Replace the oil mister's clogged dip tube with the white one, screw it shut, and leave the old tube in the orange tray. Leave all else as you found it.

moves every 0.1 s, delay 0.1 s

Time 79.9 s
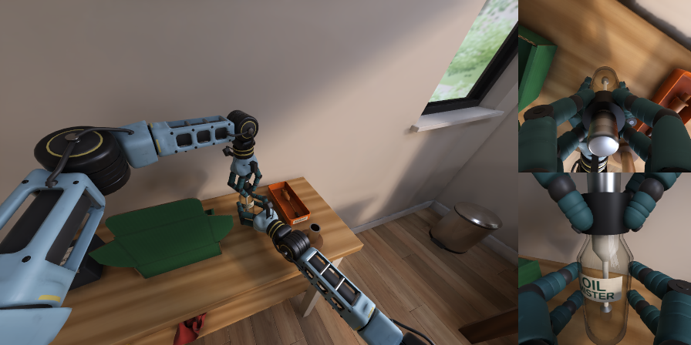C537 R487619358435505576576499565045t518470630i519532631m481532631r481470631e569617255 L487601359500600500575500566016t520515629i519482630m481482630r481517630e428542310

L500499498500581500500
L500499498500581500500
L500499499500581500500
L500499499500581500500
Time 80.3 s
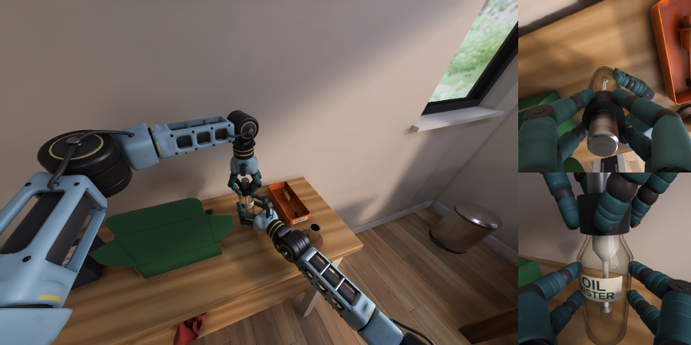C537 R487619358435505576576499565045t518470630i519532631m481532631r481470631e568617255 L487601359500600500599500487016t520515629i519482630m481482630r481517630e428543310

L500499499500581500500
L500499498500580500500e501503501
L499499499500580500500
L499499499500580500500
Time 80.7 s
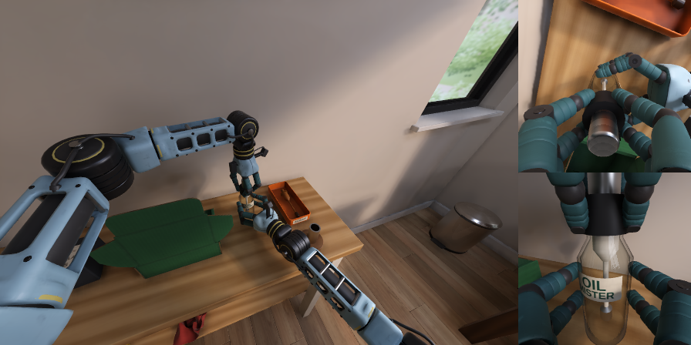C537 R487619358435505576576500565045t518470630i519532631m481532631r481470631e569617255 L487601359500600500555500416016t520515629i519482630m481482630r481517630e427545311

L500499499500581500500
L500499499500581500500
L500499499500577500500
L500499499500557500500
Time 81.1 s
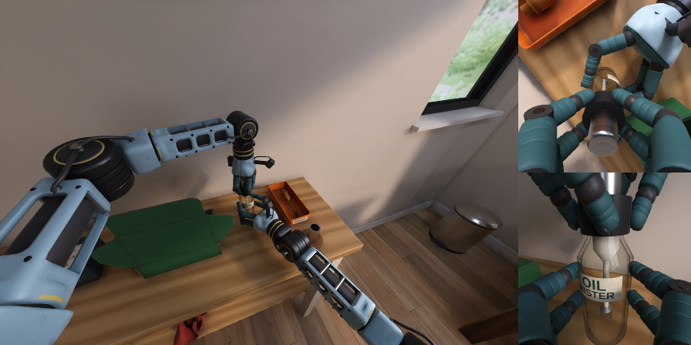C537 R487619358435505576576500565045t518470630i519532631m481532631r481470631e569617255 L487601359500600500472500404016t520515629i519482630m481482630r481517630e427547311

hold
hold
Lt498478489i501537478m501536479r501465479
Lt498481491i501533482m501531483r501470483
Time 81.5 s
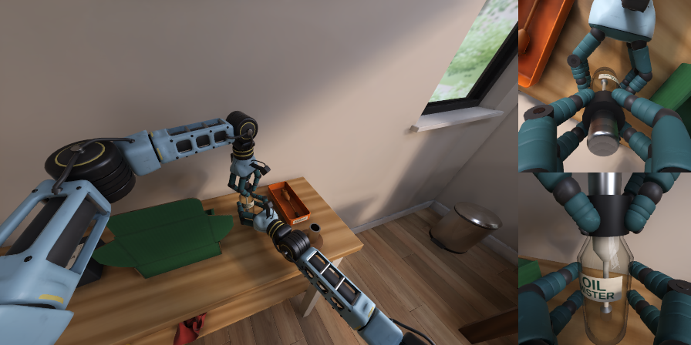C537 R487620359435505576576500565045t518470630i519532631m481532631r481470631e569617255 L487601359500600500438501421016t520515629i519482630m481482630r481517630e427548311

L500498499500501500500i501533482m501531484r501469484
Lt499478489i501537478m501535480r501466479
Lt499475487i501540474m501539476r501462476
Lt499472485i501543470m501542472r501459472
Lt499479490i501535480m501534482r501467481
Lt499493497i500513495m500512495r500488495
Lt500501500i500499500m500499500r500501500
Lt500503500i500497500m500497500r500503500
L500499498500496500500t500504500i500495500m500496500r500504500
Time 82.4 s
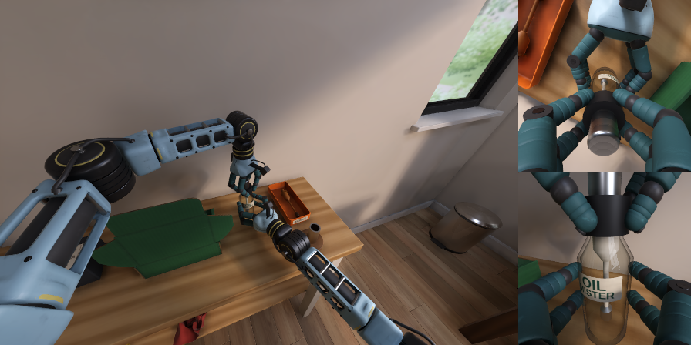C537 R487620358435505576576500565045t518470630i519532631m481532631r481470631e569617255 L487601359501600500437501422020t520517630i519481631m481480631r481519630e427548311

L500499499500476500500t499510500i500492500m500492500r500509500
L500499499500452500500t499511501i500491500m500491500r500509500e503495500
L500500499500433500500t499508501i500495500m500495500r500505500
L501500498500424500500t500502500i500499500m500499500
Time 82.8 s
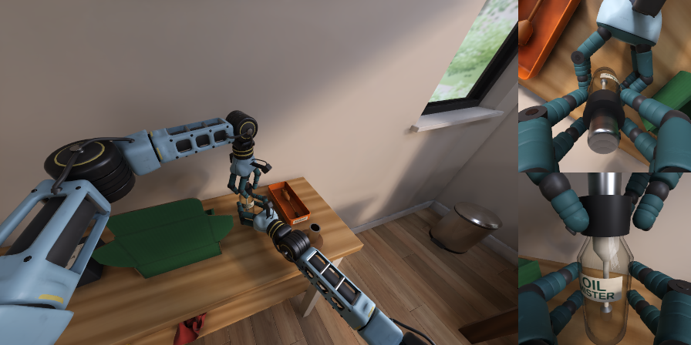C537 R487620358435505576576500565045t518470630i519532631m481532631r481470631e569617255 L487601359501600500454500411037t519526630i519473631m481473631r481526631e427547311

L501500498500420500500t500499500
L500499499500419500500
L500499499500418500500
L500499499500418500500e502494499
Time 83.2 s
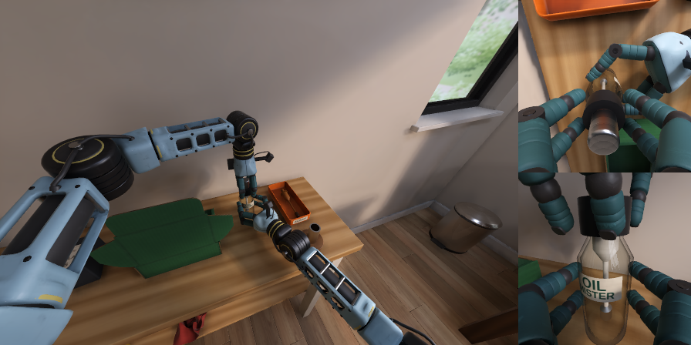C537 R487619358435505576576500565045t518470630i519532631m481532631r481470631e569617255 L487601359500600500534500406040t519528631i519472631m481471631r481528631e427546311

L500499499500418500500
L500499499500418500500
L501499498500418500500
L501500499500418500500
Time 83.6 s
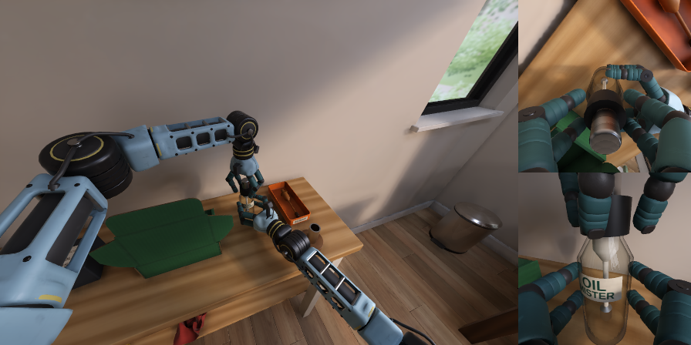C537 R487620358435505576576500565045t518470630i519532631m481532631r481470631e569617255 L487601359500600500594500465039t519528631i519472631m481472631r481528631e427544311

L501500499500418500500e503494499
L500500499500418500500
L500499498500418500500
L500499498500418500500
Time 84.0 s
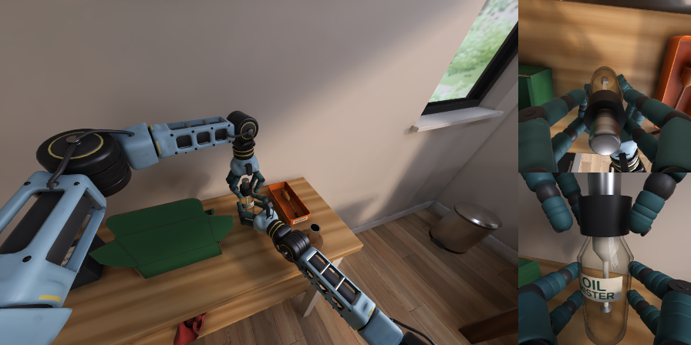C537 R487620358435505576576500565045t518470630i519532631m481532631r481470631e569617255 L487602359500600500587500550039t519528631i519472631m481472631r481528631e428543310

L501499498500418500500
L501499499500418500500e505493499
L500499499500418500500
L500499499500418500500
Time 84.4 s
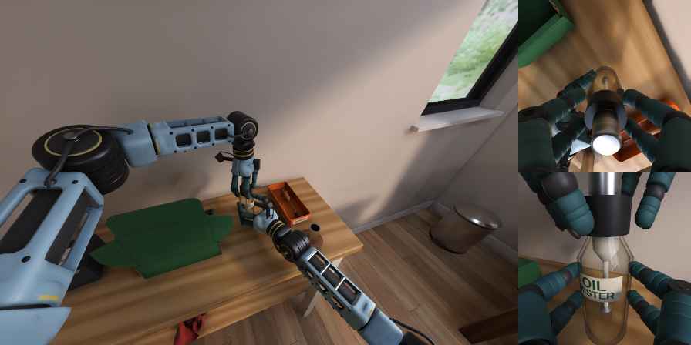C537 R487620358435505576576500565045t518470630i519532631m481532631r481470631e569617255 L487601359500600500517500599039t519528631i519472631m481472631r481528631e428541310

L500500499500418500500
L500499499500418500500
L500500499500417500500e506491498
L500499499500417500500
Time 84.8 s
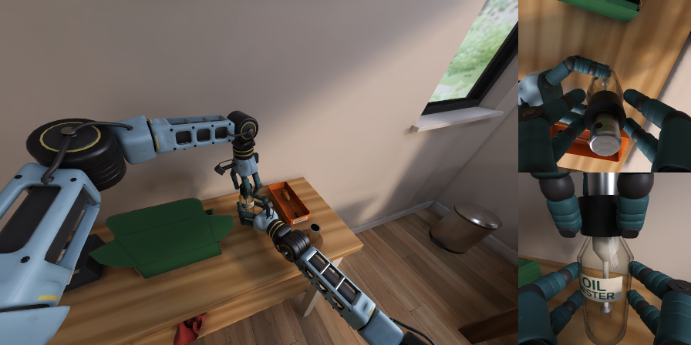C537 R487620359435505576576500565045t518470630i519532631m481532631r481470631e569617255 L487601359500600500435500576039t519528631i519472631m481472631r481528631e429538309

L501499499500418500500
L500499499500422500500
L500499499500442500500
hold
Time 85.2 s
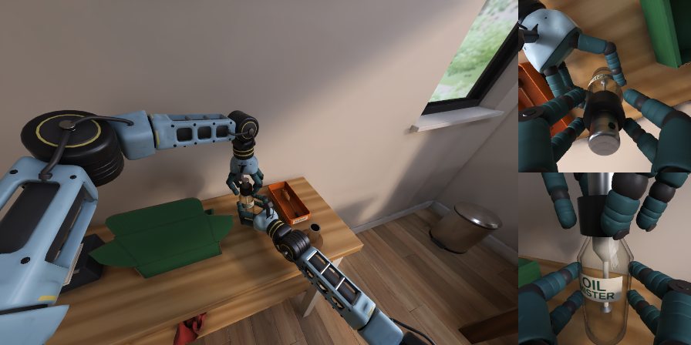C537 R487619359435505576576500565045t518470630i519532631m481532631r481470631e569617255 L487601359500600500400500500039t519528631i519472631m481472631r481528631e430535309

hold
hold
hold
hold
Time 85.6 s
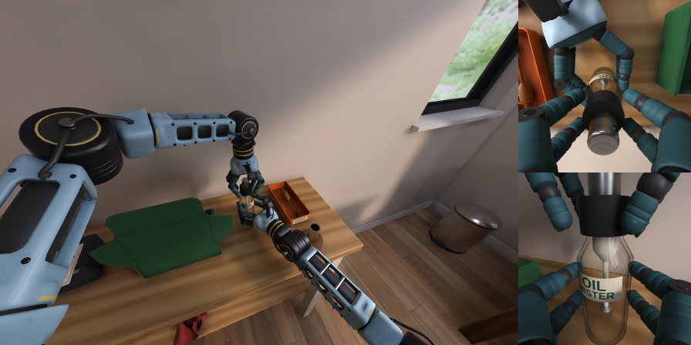C537 R487619358435505576576500565045t518470630i519532631m481532631r481470631e569617255 L487601359500600500404500470039t519528631i519472631m481472631r481528631e430534308

Lt500496500i500505500m500504500r500496500
hold
Lt500496500i500505500m500505500r500496500
Lt500496500i500505500m500504500r500496500
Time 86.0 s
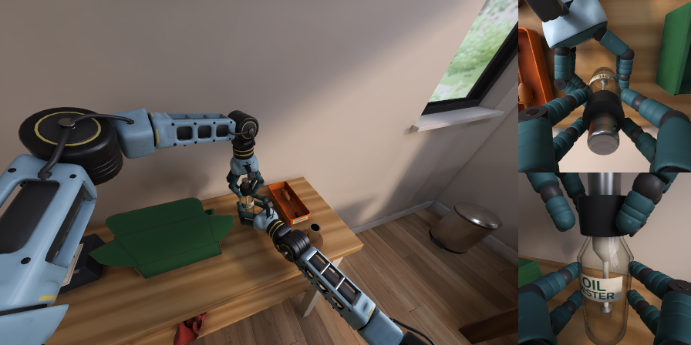C537 R487619358435505576576500565045t518470630i519532631m481532631r481470631e569617255 L487601359500600500405500470032t519524631i519476631m481475631r481525631e430534308

Lt500496500i500505500m500504500r500496500
Lt500496500i500505500m500504500
Lt500496500i500499500m500499500r500496500
L500499499500501500500t500501500i500499500m500499500
L500500499500506500500t499500500i500501500m500501500r500501501
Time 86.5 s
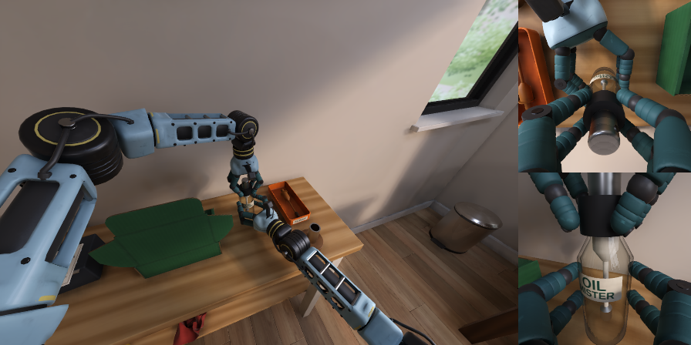C537 R487619358435505576576500565045t518470630i519532631m481532631r481470631e569617255 L487601359500600500405500470025t519520631i519479631m481477631r481521631e430534308

L501500499500516500500t500489496i500521492m500520493r500484494
L501500499500534500500t500477490i500536482m500535483r500468483
L500500499500552500500t500478490r500467482
L500499499500565500500r500468483
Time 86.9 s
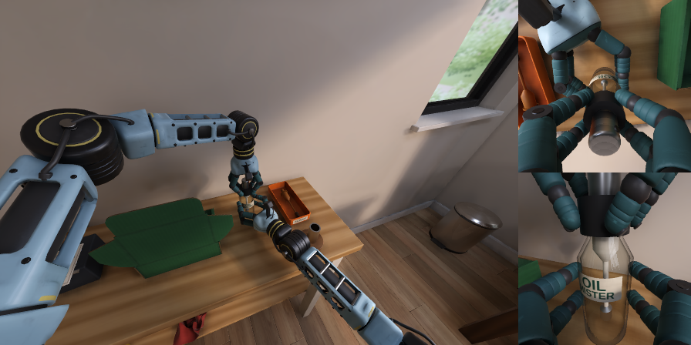C537 R487619358435505576576500565045t518470630i519532631m481532631r481470631e569617255 L487601359500600500401500484020t519518630i519482630m481481630r481519630e430535308

L500499498500572500500t499478489i500535479m500534481r500465480
L500499498500575500500t499475487i500539475m500538477r500462476e499506502
L500499498500576500500t499473485i500542471m500541473r500459472
L500499499500576500500
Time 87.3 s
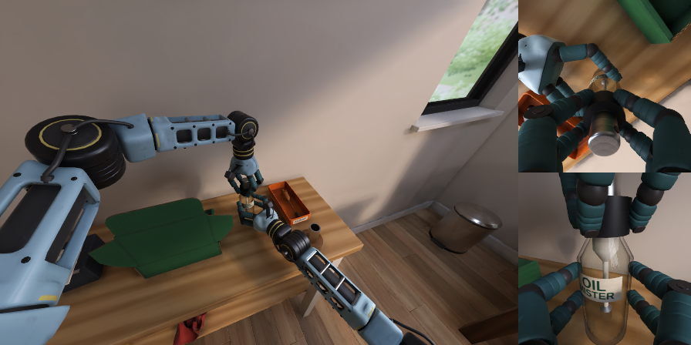C537 R487619358435505576576500565045t518470630i519532631m481532631r481470631e569617255 L487601359500600500415500553018t519516629i519482630m481481630r481518630e429537309

L500499499500576500500
L500499499500576500500t499474486r500459472
L500499499501576500500
L500499498501576500500
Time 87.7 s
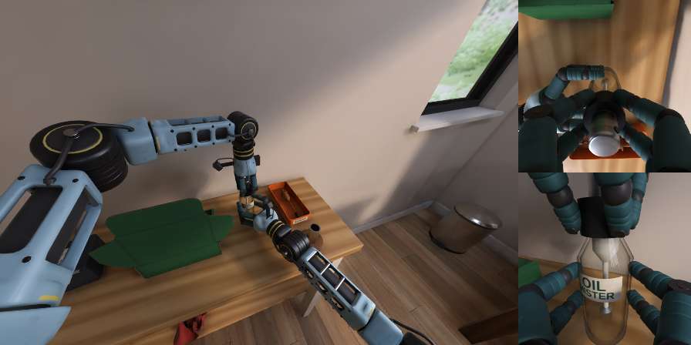C537 R487620358435505576576500565045t518470630i519532631m481532631r481470631e569617255 L487602359500600500480500598017t519516629i519482630m481482630r481518630e429540310

L500499498501576500500
L500499498500576500500
L500499499500576500500e501504501
L500500499500576500500
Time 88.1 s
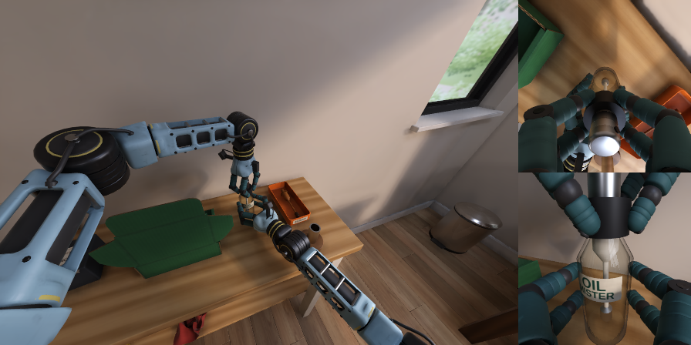C537 R487620358435505576576500565045t518470630i519531631m481532631r481470631e569617255 L487602359500600500557500582017t519516629i519482630m481482630r481518630e428542310

L500501499501576500500
L500502498501576500500
L500502498500576500500
L500503498500576500500
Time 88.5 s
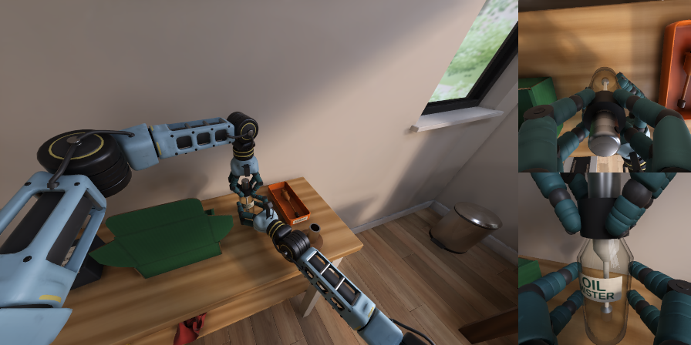C537 R487620358435505576576500565045t518470630i519532631m481532631r481470631e569617255 L487602359500600500599500515017t519516629i519482630m481482630r481518630e427543311

L500504499500576500500
L500504499500573500500
L500504499500569500500e501504501
L499504499500561500500
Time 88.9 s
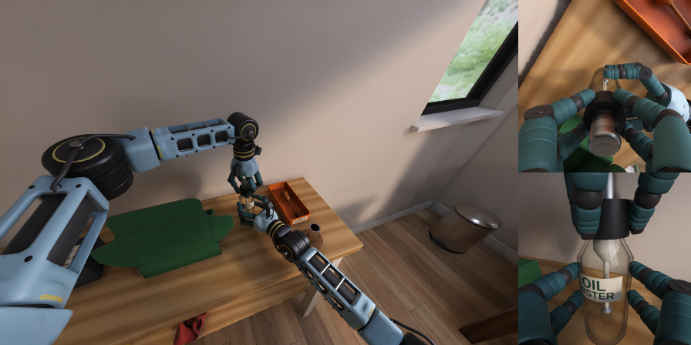C537 R487620359435505576576500565045t518470630i519532631m481532631r481470631e569617255 L487602359500600500579500439017t519516629i519482630m481482630r481518630e427546311

R500499499 L499504499499554500500
L499503499499545500500
L499503499499536500500
L499503499500524500500
